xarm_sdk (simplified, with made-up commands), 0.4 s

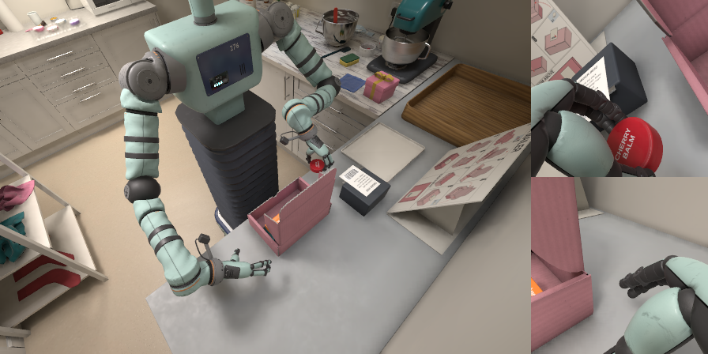R 479 -273 975, -28 63 -73, 90 44 3, 81, tips 13 -10 103, 18 89 104, 3 89 105. L 383 101 1000, 0 1 -100, -96 -27 -1, 46, tips 13 -9 104, 18 -68 105, 4 -67 105. Base. Camera 721 -366 1676, -50 35 -79, 65 76 -7
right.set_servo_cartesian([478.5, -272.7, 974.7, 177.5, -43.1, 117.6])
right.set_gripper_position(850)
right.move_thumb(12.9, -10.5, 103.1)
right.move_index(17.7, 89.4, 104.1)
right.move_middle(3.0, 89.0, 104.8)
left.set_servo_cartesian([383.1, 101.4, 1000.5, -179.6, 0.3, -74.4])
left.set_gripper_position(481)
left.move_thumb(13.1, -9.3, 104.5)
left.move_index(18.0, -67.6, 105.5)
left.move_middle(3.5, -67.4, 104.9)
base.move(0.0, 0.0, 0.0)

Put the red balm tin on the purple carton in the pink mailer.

right.set_servo_cartesian([478.5, -272.9, 974.4, 177.5, -43.1, 117.6])
right.move_thumb(13.0, -9.9, 103.1)
right.move_index(17.6, 88.5, 104.1)
right.move_middle(3.0, 89.2, 104.8)
left.set_servo_cartesian([399.0, 2.0, 1000.4, -180.1, 0.0, -88.9])
left.set_gripper_position(323)
left.move_thumb(14.2, -20.3, 103.5)
left.move_index(17.5, -61.0, 104.3)
left.move_middle(3.3, -63.0, 104.0)
base.move(-0.1, 0.0, 0.0)
